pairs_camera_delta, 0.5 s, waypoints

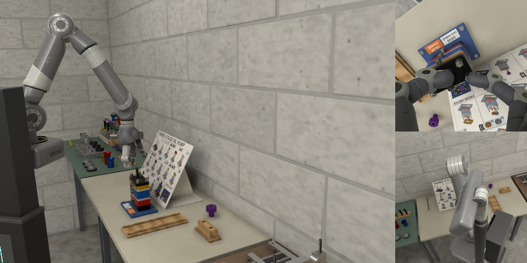R -296 150 1551, 3 98 21, 9 -21 97, 19, tips 0 -23 158, 30 124 157, 0 19 159, -30 123 159. Base. Camera 645, -3 -98 -21

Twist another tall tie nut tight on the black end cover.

position x=+16 y=-44 z=-1 rotation rx=-1.0 ry=-19.9 rz=-4.4 grip=+1 thumb thumb_x=+0 thumb_y=+0 thumb_z=+0 index index_x=+0 index_y=+0 index_z=+0 middle middle_x=+0 middle_y=+1 middle_z=+1 ring ring_x=+0 ring_y=+3 ring_z=-3 | base forward=+0 left=+0 turn_left=+0.0
